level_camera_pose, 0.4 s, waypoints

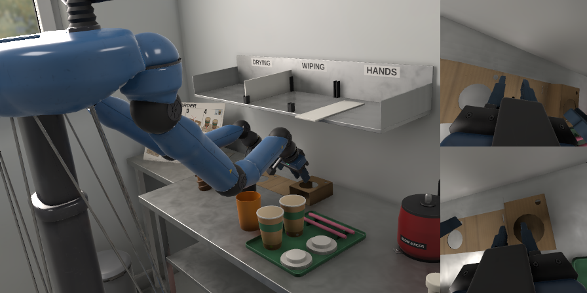R 237 645 1506, 37 83 42, 60 13 -79, 31. L 166 666 1681, 60 80 10, 58 -34 -74, 35. Base. Camera 724, -3 31 95, 99 10 0
R559661627537583542560513421031 L541667670560580510558466426035 B500500500

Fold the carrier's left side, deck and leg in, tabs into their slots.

R571658626529574561555540426000 L522666684547584526560490421080
